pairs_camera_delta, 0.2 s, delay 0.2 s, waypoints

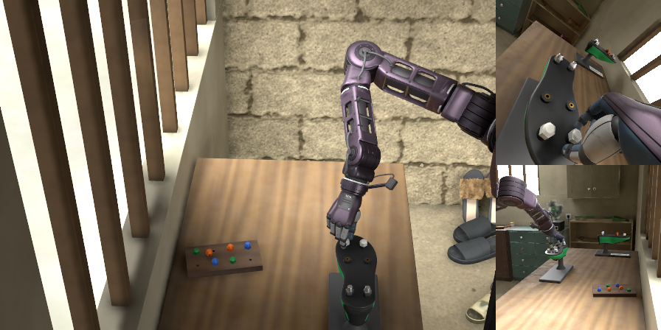R 232 176 1931, 3 81 59, -52 52 -68, 12, tips 13 22 105, 13 57 105, 5 35 61, -8 34 54, -17 33 49. Base. Camera 1451, -3 -81 -59

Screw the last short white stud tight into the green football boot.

position x=-2 y=+1 z=-1 rotation rx=-0.6 ry=-23.7 rz=-17.4 grip=-1 thumb thumb_x=+0 thumb_y=+0 thumb_z=+0 index index_x=+0 index_y=-1 index_z=+0 middle middle_x=+0 middle_y=+1 middle_z=+0 ring ring_x=+0 ring_y=+0 ring_z=+0 little little_x=+0 little_y=+0 little_z=+0 | base forward=+0 left=+0 turn_left=+0.0
